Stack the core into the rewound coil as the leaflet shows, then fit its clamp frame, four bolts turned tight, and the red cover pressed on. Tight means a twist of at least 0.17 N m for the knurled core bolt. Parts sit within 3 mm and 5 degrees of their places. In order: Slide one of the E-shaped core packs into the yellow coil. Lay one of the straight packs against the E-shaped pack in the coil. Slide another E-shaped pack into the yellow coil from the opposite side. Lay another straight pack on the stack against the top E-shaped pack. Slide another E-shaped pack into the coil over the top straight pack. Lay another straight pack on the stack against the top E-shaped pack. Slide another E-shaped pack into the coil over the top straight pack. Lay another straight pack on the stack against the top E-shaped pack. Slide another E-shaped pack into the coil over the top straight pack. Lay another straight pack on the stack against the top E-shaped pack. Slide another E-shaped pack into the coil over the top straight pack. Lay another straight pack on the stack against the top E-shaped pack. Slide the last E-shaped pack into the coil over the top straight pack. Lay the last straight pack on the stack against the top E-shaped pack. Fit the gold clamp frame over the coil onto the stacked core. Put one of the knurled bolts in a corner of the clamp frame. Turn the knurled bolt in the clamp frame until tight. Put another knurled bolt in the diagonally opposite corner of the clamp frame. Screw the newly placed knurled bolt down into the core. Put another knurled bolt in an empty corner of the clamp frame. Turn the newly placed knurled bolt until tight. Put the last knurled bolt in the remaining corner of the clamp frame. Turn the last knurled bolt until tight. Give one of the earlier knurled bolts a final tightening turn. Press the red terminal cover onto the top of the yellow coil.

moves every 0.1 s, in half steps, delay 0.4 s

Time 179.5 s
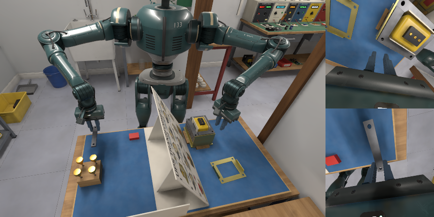C542 R432649384499600499403499477020e383569435 L576644382501600500436500577015e626567432

R586406509 L455562396499424498500
R586406509 L454564401499430498500
R586406509 L461554420497442499500
R585406510 L472538444497460499500
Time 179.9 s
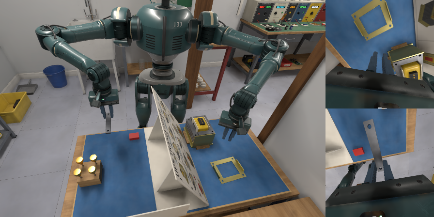C542 R453626387499600500403499478020e390562426 L574648359501600501401501516015e614571418

R586406512e566446465 L483522470497478499500
R584412513e569446470
R584430513e568458473
R582454514e568468476
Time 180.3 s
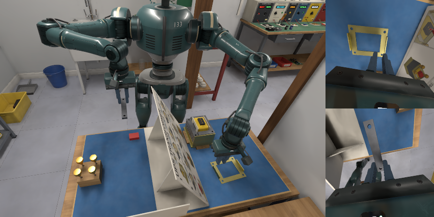C542 R471606389499600500403499478020e402553417 L566658342501600501404501473015e594579406

R576490515e563486476
R573522518e559498477
R573558522 L500500500
R574584524499502498500
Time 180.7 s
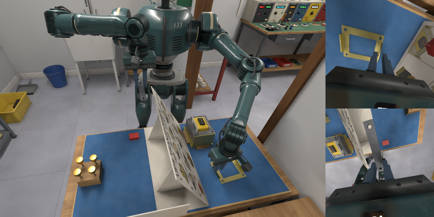C542 R487592391499600500402499478020e417543410 L565659341501600500405501470015e593580406

R573598525
R571600526
R569600527
R571602526
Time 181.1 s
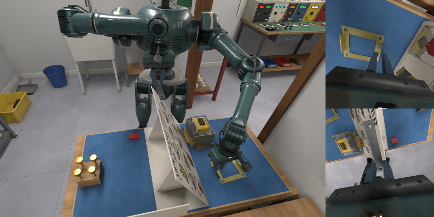C542 R503599395499600500402499478020e431546405 L565659340501600500405501470015e593580406

R570600524500502500500
R568598525
R560586523
R547568518
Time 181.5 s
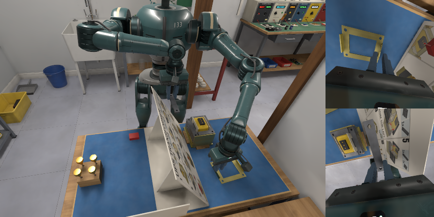C542 R519621401499600500402499478020e446557401 L565659340501600500405501470015e593580406

R530544509
R517524504
R506508501
hold
